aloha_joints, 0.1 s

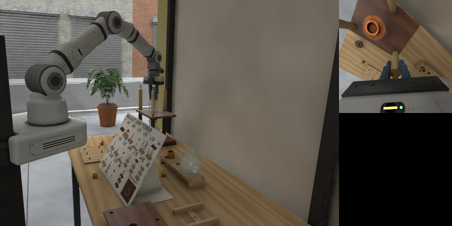R joints -2 49 71 0 60 -11, 725 22 1026, 0 0 -100, 23 -97 0, 23. Torso joints 599. Base. Camera -512 -984 1293, 79 57 -22, 59 -81 3
[-0.034, 0.854, 1.245, -0.002, 1.042, -0.199, 0.21, 0.599, 0.000, 0.000, 0.000]

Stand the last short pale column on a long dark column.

[-0.034, 0.862, 1.248, -0.002, 1.031, -0.199, 0.14, 0.599, 0.000, 0.000, 0.000]
